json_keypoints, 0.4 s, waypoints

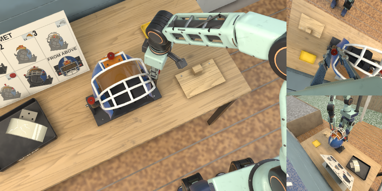R 495 203 1003, 1 1 -100, -76 65 0, 27. Base. Camera 115 367 1976, 30 -9 -95, -29 -96 0
{"arm": {"points": [494.3, 202.4, 1122.8, 512.8, 188.1, 1002.7, 477.1, 218.6, 1002.8]}, "base": [0.0, 0.0, 0.000]}

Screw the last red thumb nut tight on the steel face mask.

{"arm": {"points": [494.4, 203.0, 1122.5, 524.6, 197.9, 1002.7, 466.4, 209.3, 1002.2]}, "base": [0.1, -0.2, 0.000]}
